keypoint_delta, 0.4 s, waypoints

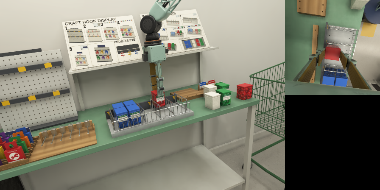R 48 285 912, 0 100 0, 32 0 -95, 65. Base. Camera 425, -4 32 95, 99 12 0

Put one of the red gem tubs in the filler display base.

R501503500503500488496500513 B500500500
